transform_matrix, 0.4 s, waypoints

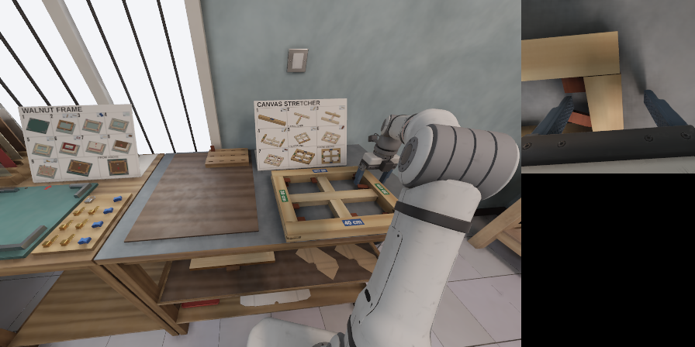R 617 -164 24, 0 1 -100, 28 -96 -1, 98. Base. Camera 9 166 461, 79 15 -60, 18 -98 0
matrix: 0.961 0.278 0.001 0.617 0.278 -0.961 0.012 -0.164 0.004 -0.011 -1.000 0.024; gripper: 0.098
base: 0.000 0.000 0.000

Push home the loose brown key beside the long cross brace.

matrix: 0.961 0.277 0.001 0.604 0.277 -0.961 0.011 -0.165 0.004 -0.010 -1.000 0.023
